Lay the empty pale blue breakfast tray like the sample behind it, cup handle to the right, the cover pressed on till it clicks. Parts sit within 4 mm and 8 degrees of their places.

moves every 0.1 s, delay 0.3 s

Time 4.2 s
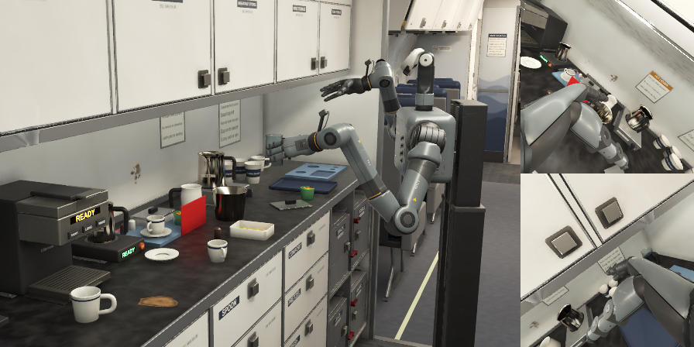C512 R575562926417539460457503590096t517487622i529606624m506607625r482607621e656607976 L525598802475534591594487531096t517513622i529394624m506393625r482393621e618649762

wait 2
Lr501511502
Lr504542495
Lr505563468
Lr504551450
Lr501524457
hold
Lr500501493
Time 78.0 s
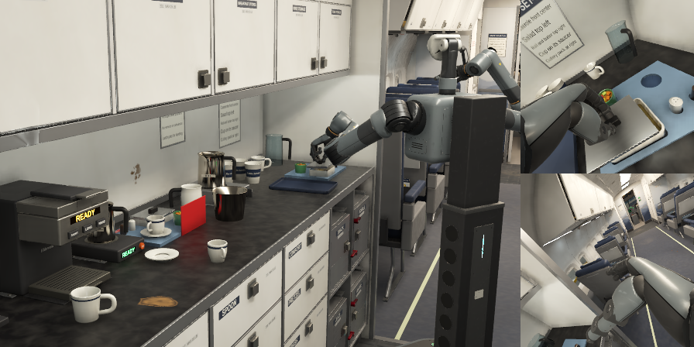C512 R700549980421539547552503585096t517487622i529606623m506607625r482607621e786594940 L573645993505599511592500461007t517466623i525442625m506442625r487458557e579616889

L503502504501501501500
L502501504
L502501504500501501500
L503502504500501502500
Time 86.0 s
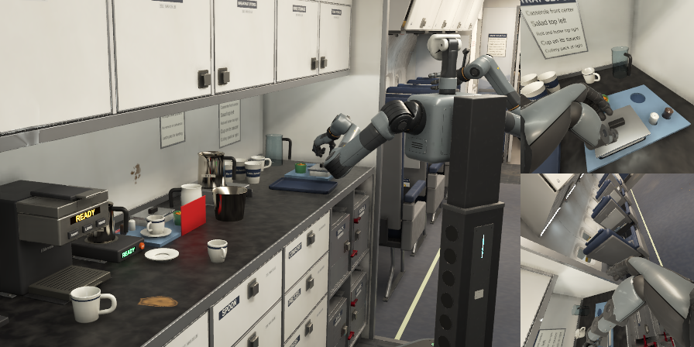C512 R688553978403506523523555581096t517487622i529606623m506607625r487540567e785603937 L578638990521587545591500459027t517475623i525432625m506431625r487460567e578625872

R493494504450493549500e491527483
R499493511443493552500e490528481
R507495519438492553500e488528478
R514500527435492554500e487528477
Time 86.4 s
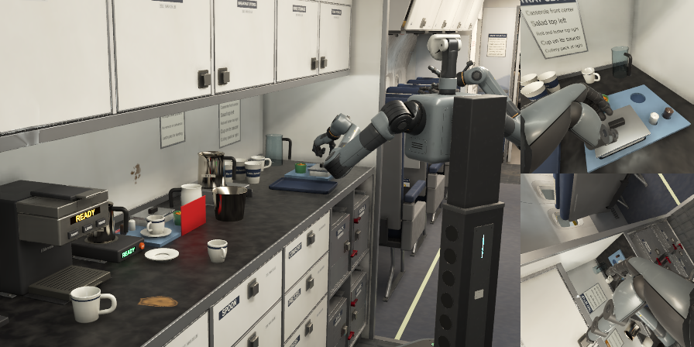C512 R683550977413457525465589529096t517487622i529606623m506607625r487540567e782613931 L578638990521587545591500459027t517475623i525432625m506431625r487460567e578625872

R519509535432492555500e485527475
R523519541430491555500
R525532545430490556500
R524545545431490556500
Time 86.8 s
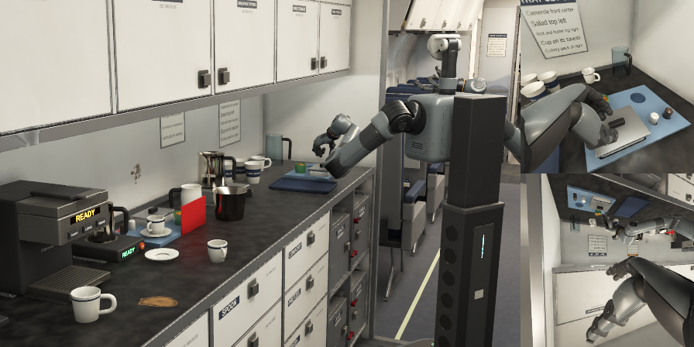C512 R689549990449448569414526456096t517487622i529606623m506607625r487540567e777625921 L578638990521587545591500459027t517475623i525432625m506431625r487460567e578626872

R521557542433491556500
R516566537435493555500
R511574529439495553500
R505578521443497550500
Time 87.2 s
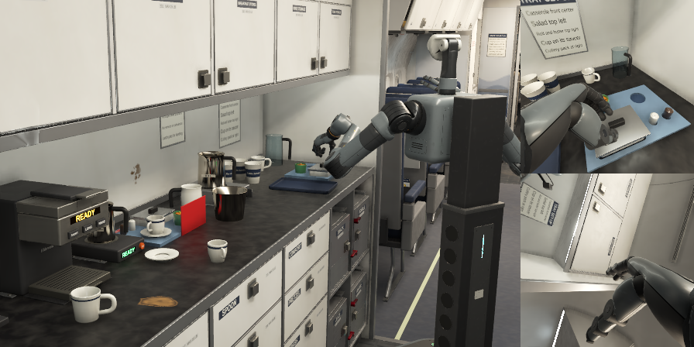C512 R700569999458502591447419477096t517487622i529606623m506607625r487540567e770634910 L578638990521587545591500459027t517475623i525432625m506431625r487460567e578625872

R499579513447499547500e480510476
R494575505452501542500e483507479
R491570499457502538500e485506481
R489561494463503532500e487504484
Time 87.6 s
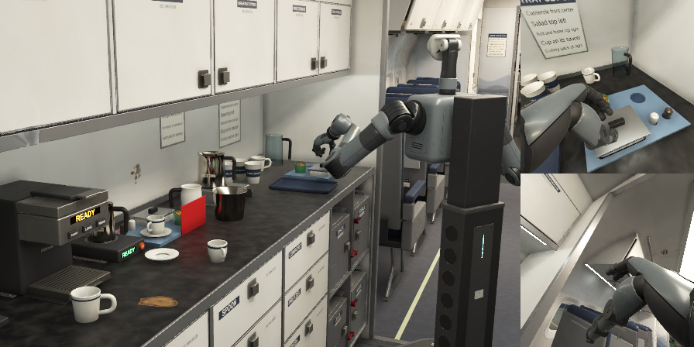C512 R701602999436535569514418555096t517487622i529606623m506607625r487540567e762639899 L578637990521587545591500459027t517475623i525432625m506431625r487460567e578625872

R488552491469503526500e489503486
R488541490475503521500e491502490
R490531492481502515500e494501493
R494519494488501509500
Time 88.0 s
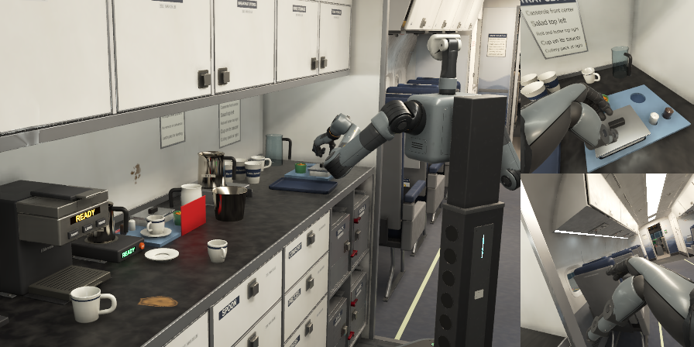C512 R696629999421534550544475586096t517487622i529606623m506607625r487540567e755641891 L578638990521587545591500459027t517475623i525432625m506431625r487460567e578625872

R497509497494500504500
hold
hold
hold
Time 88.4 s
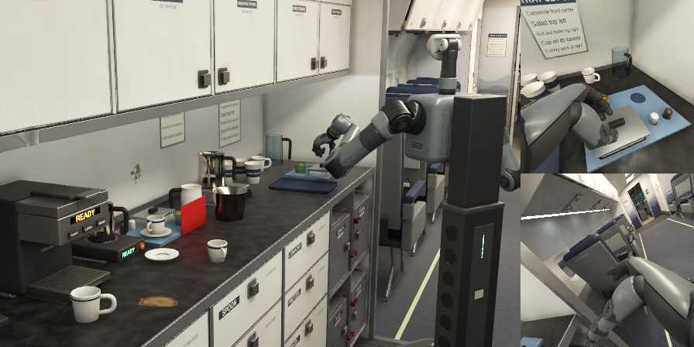C512 R693638999416530546548500588096t517487622i529606623m506607625r487540567e753642889 L578638990521587545591500459027t517475623i525432625m506431625r487460567e578625872

R496496499499497496500
R490492498497494493500
R485492497496491491500
R481494496496489490500
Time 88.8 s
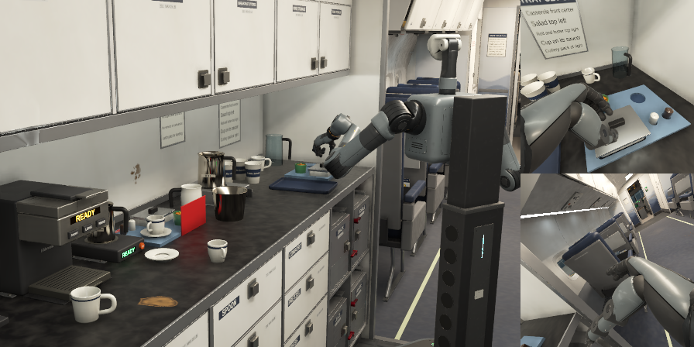C512 R692638999416533544546500589096t517487622i529606623m506607625r487540567e755641890 L578638990521587545591500459027t517475623i525432625m506431625r487460567e578625872

R478495495496488488500
R477497494496488487500
R477497494497489488500e520484538
R477497495497489488500e516484539
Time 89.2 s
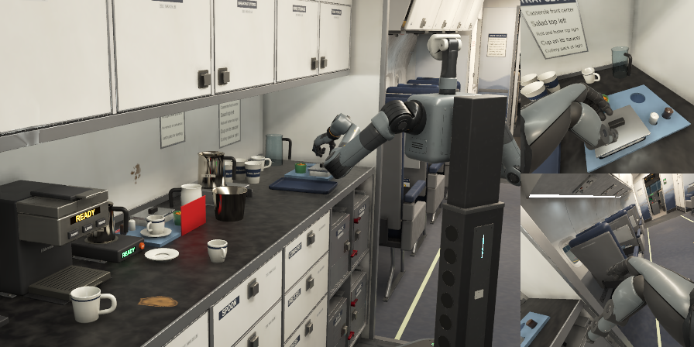C512 R684636999417547529532499595096t517487622i529606623m506607625r487540567e766636903 L578638990521587545591500459027t517475623i525432625m506431625r487460567e578625872

R477498495497488487500
R477498495498488487500
R477498494498489488500
R478498494498490489500
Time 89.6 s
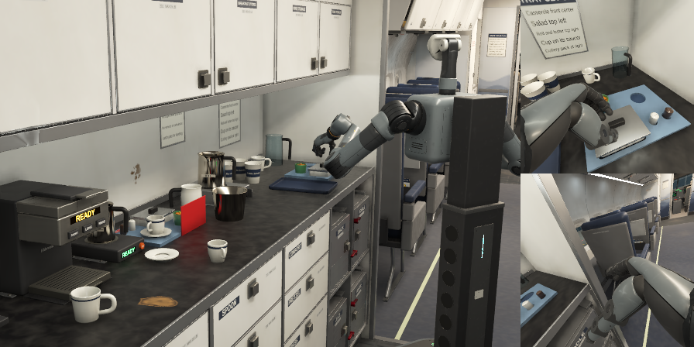C512 R675636999424563513516499599096t517487622i529606623m506607625r487540567e773630919 L578638990521587545591500459027t517475623i525432625m506431625r487460567e578625872

R482499496499491491500
R488499497500494494500
R495499498500497497500
hold
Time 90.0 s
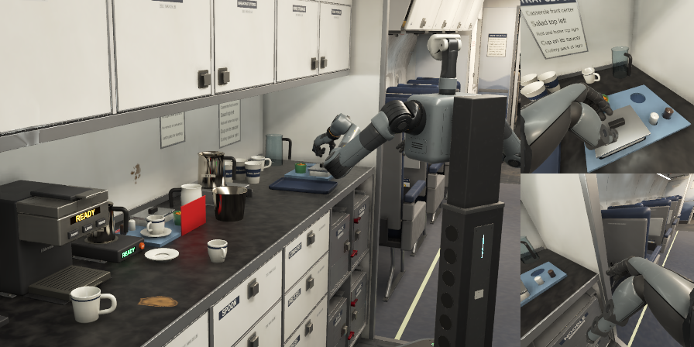C512 R666636999434575501500499600096t517487622i529606623m506607625r487540567e772625934 L578638990521587545591500459027t517475623i525432625m506431625r487460567e578625872

hold
hold
hold
B499500505
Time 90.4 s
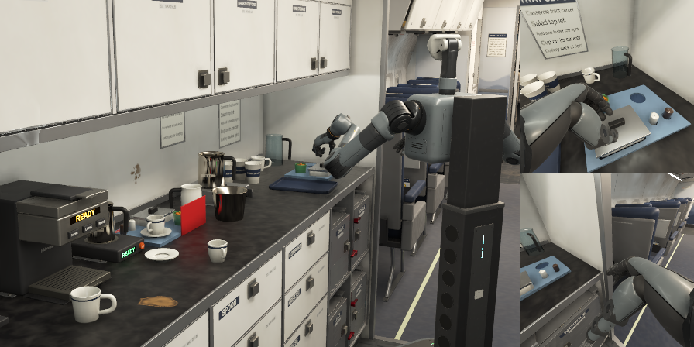C512 R665636999436577499498499600096t517487622i529606623m506607625r487540567e771624936 L578638990521587545591500459027t517475623i525432625m506431625r487460567e578625872

B496500515
R500500500 B493500528
R499499499 L499499498 B490500539
R498499498 L498499497 B487499548
B485499556
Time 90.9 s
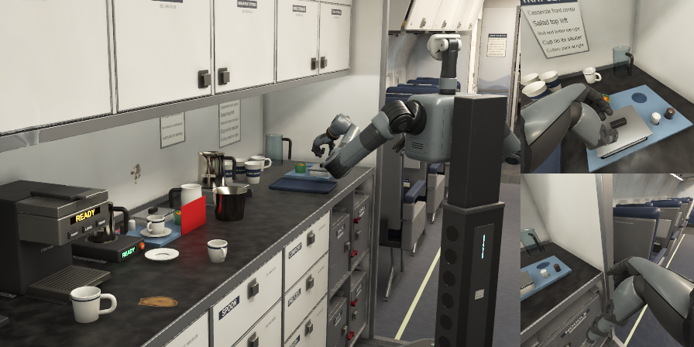C512 R662636999436577497495500600096t517487622i529606623m506607625r487540567e769624938 L576638987520587546592500461027t517475623i525432625m506431625r487460567e579625867

B483499563
R500499500 B481499569
L500500499 B480499575
R500499499 B479498579
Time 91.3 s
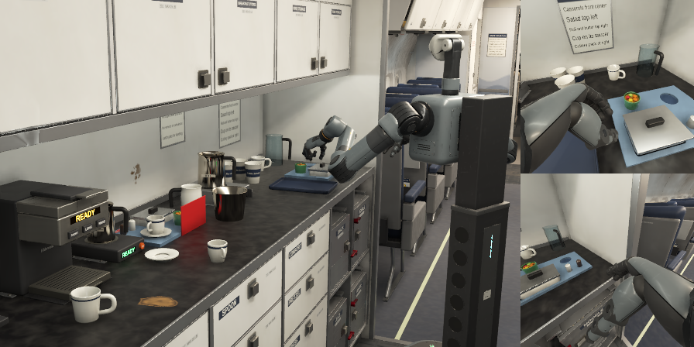C512 R644636994437577488480500598096t517487622i529606623m506607625r487540567e760624945 L561638964513587548597500475027t517475623i525432625m506431625r487460567e583625844

B478498581
R500500499 B478498582
B478498580
L501499500 B479498578
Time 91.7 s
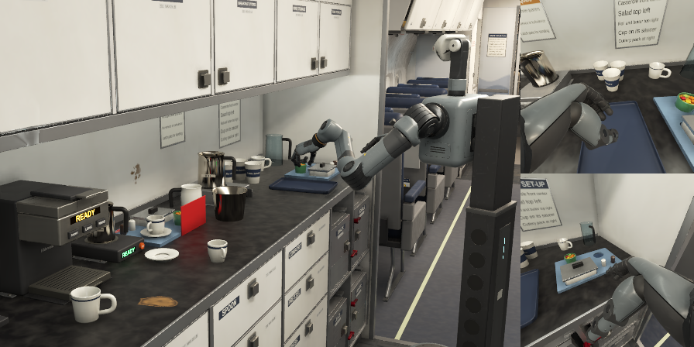C512 R621636974441577474459500591096t517487622i529606623m506607625r487540567e744624953 L547638926502587550600500497027t517475623i525432625m506431625r487460567e595625814

B480498573
B481499568
B483499561
B485499554
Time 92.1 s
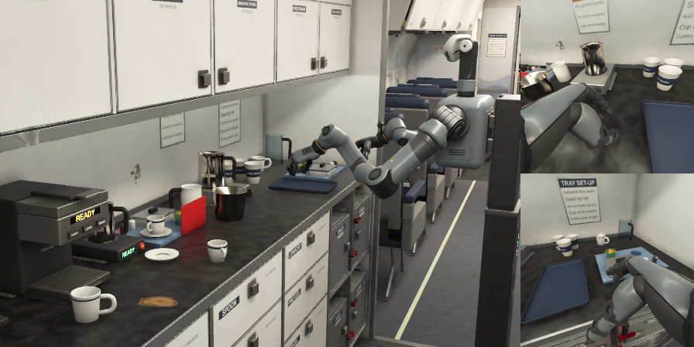C512 R602636948449577461439499579096t517487622i529606623m506607625r487540567e727624957 L542637884490587549598500521027t517475623i525432625m506431625r487460567e615625787

L500500502 B488499546
R500500501 B490499537
R500500502 B493499526
L500500502 B496499515
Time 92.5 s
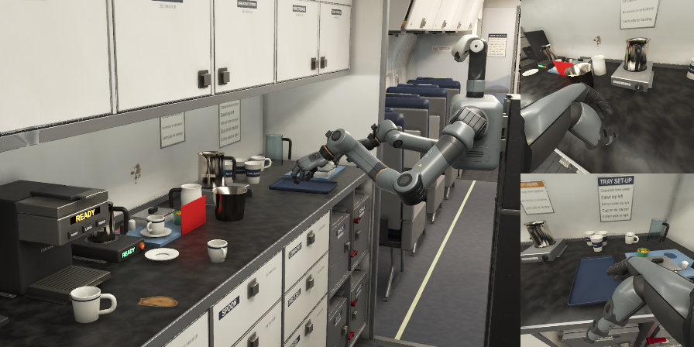C512 R593636927457577453426499567096t517487622i529606623m506607625r487540567e715624957 L545637853481587546593500538027t517475623i525432625m506431625r487460567e632626771

R501501502 L500500503 B499499506
B503499506
B507500513
B512500524
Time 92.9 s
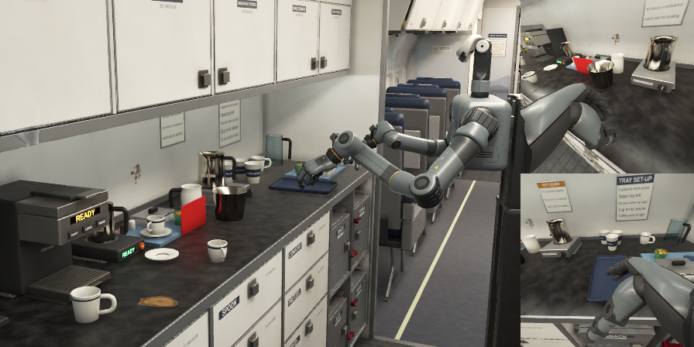C512 R590635918460577450421499562096t517487622i529606623m506607625r487540567e711624957 L547637842478587545590500544027t517475623i525432625m506431625r487460567e638626767

R498500498 L498501497 B516500534
B521500543
R498500498 L499501498 B525501551
B528501558
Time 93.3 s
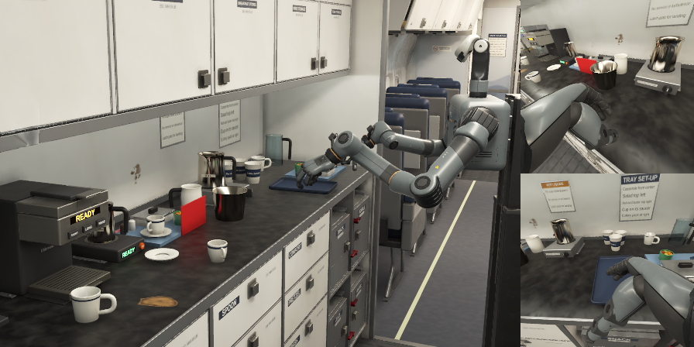C512 R584636914462577448419499558096t517487622i529606623m506607625r487540567e701624957 L544637836476587544588500548027t517475623i525432625m506431625r487460567e638625764

B531502564
B535502570
L500500498 B538503576
R499500498 B540503580
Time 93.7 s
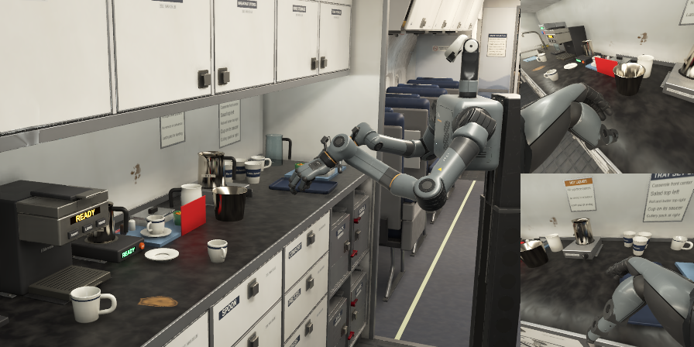C512 R564636896470577443411500546096t517487622i529606623m506607625r487540567e672624955 L536638812470587540580500560027t517475623i525432625m506431625r487460567e639626754

B541504583
B543504585
L501500499 B544504586
B545504585
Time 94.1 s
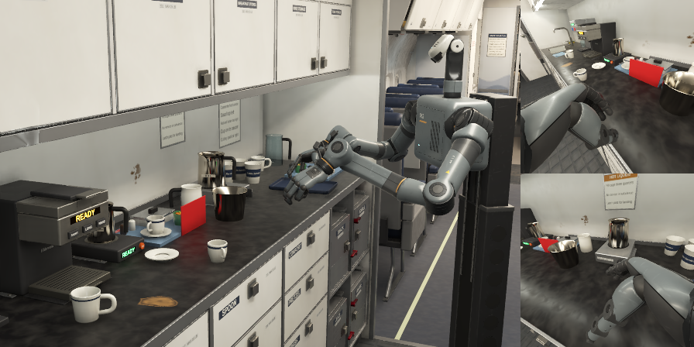C512 R540636863483577438403500526096t517487622i529606623m506607625r487540567e631624944 L531638775463587533565500576027t517475623i525432625m506431625r487460567e645626740

R500500499 B545504585
B544504584
B543504582
B541504578
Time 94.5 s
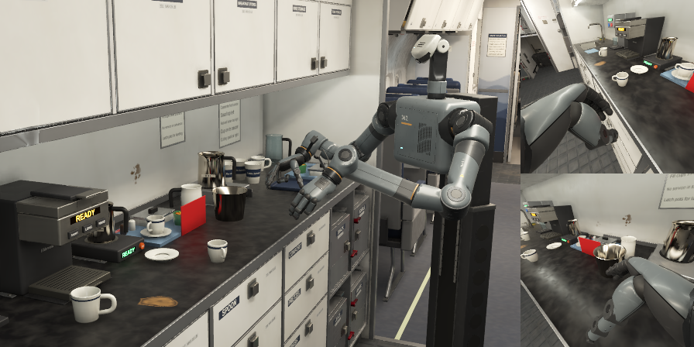C512 R522636819499577436400500501096t517487622i529606623m506607625r487540567e590624920 L535638732455587522544500590027t517475623i525432625m506431625r487460567e654626727

B539504573
B537504568
B535503562
L500499501 B532503556
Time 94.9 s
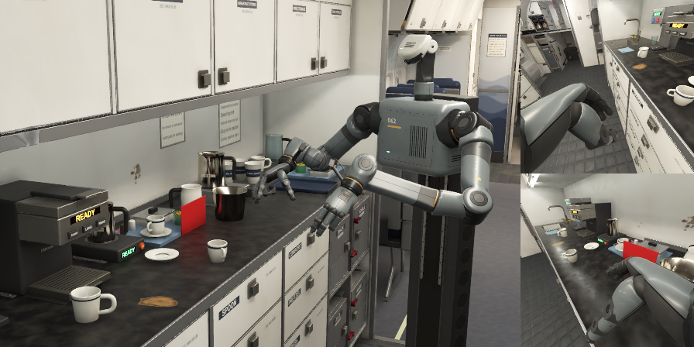C512 R516636774515577438403500476096t517487622i529606623m506607625r487540567e557624889 L550638693451587511521499598027t517475623i525432625m506431625r487460567e666626717

R500500502 B528503549
B524502543
L501499502 B519502535
R501499502500500500500 B515502528
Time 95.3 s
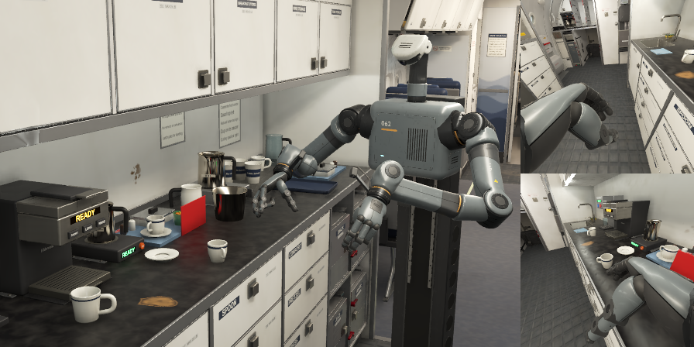C512 R518636738526577442409500458096t517487622i529606623m506607625r487540567e538624861 L567638665450587502502499600027t517475623i525432625m506431625r487460567e676626711

R500499502 B511502522
L499499501 B507502513
R499499501
L499499502
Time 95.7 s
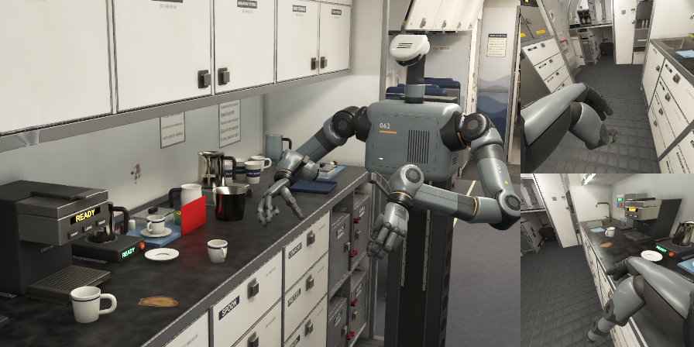C512 R523636720532577445414500449096t517487622i529606623m506607625r487540567e531624846 L578638652450587496492499600027t517475623i525432625m506431625r487460567e681626709

hold
hold
hold
hold
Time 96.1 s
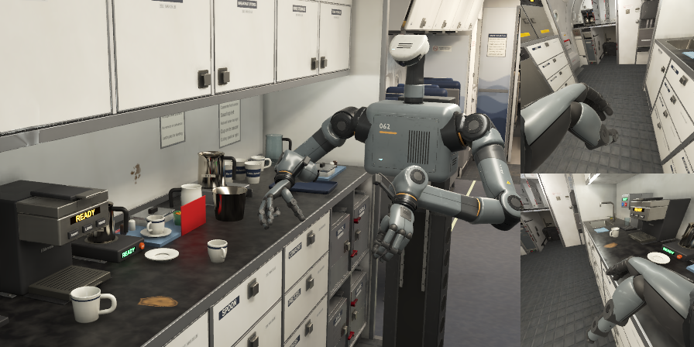C512 R522636718533577445414500449096t517487622i529606623m506607625r487540567e530624845 L579638650450587496491500600027t517475623i525432625m506431625r487460567e681626708

hold
hold
hold
hold
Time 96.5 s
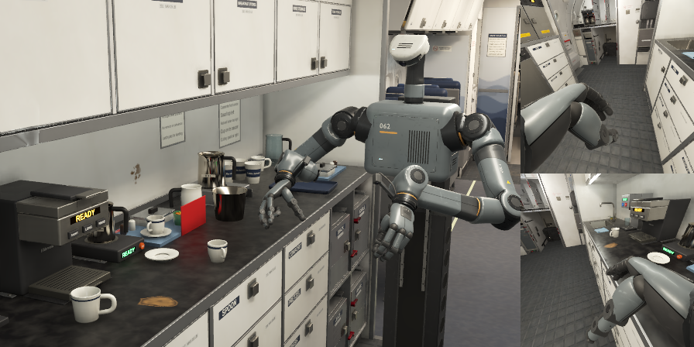C512 R523636717533577445414500448096t517487622i529606623m506607625r487540567e530624844 L579638650450587496491500600027t517475623i525432625m506431625r487460567e681626709

R486500500502500501500 B500500500
R471501500505501503500
R458502499507501504500
R450502499509501505500
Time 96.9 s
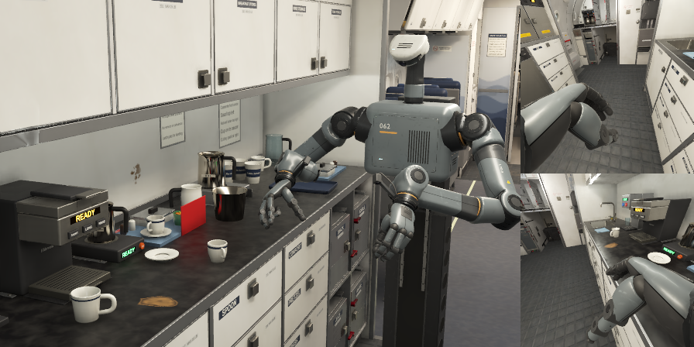C512 R523636717533577446415500448096t517487622i529606623m506607625r487540567e529623844 L580638650450587496490500600027t517475623i525432625m506431625r487460567e682626709

R446502500509501505500
R446502500509501506500
R446502500509501506500
R446502500510502505500e483481482
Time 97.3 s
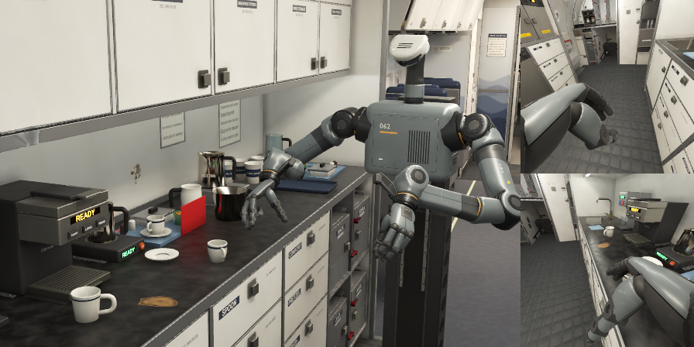C512 R504637717527585454414500449096t517487622i529606623m506607625r487540567e521616839 L579638650450587496490500600027t517475623i525432625m506431625r487460567e682626709

R446502500510502505500
R446503499509501506500
R447503499509501506500
R447503500509502506500
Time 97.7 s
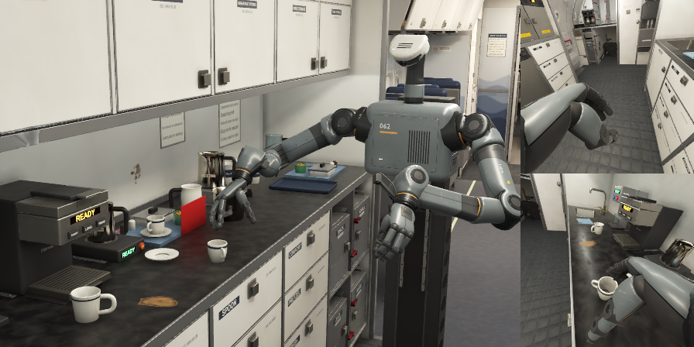C512 R480638717520592466413501450096t517487622i529606623m506607625r487540567e514609831 L580638650450587495490500600027t517475623i525432625m506431625r487460567e682626709

R447503500510502506500
R447505499510501506500
R448508499509501506500
R451510499509501505500
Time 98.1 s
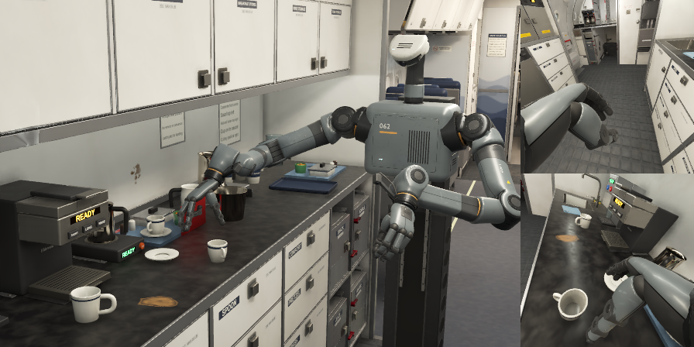C512 R457640717512597479412500452096t517487622i529606623m506607625r487540567e511604819 L580638650450587495490500600027t517475623i525432625m506431625r487460567e682626709

R461511499508501505500
R473510499506501504500
R487507499
hold
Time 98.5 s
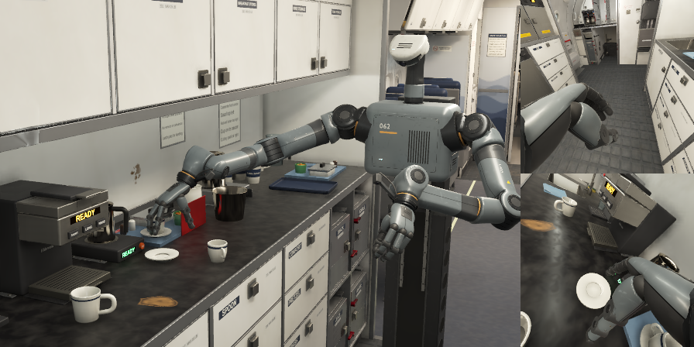C512 R435643716506600492412501453096t517487622i529606623m506607625r487540567e510600801 L579638650450587495490500600027t517475623i525432625m506431625r487460567e682626709

R500501500
R500500500500500501500
hold
hold
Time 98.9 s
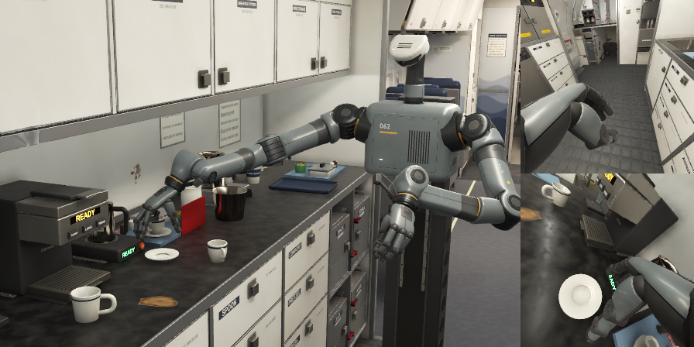C512 R430646716503600496412501453096t517487622i529606623m506607625r487540567e511599797 L580638650450587496490500600027t517475623i525432625m506431625r487460567e682626709

hold
hold
R503507493
R506515484
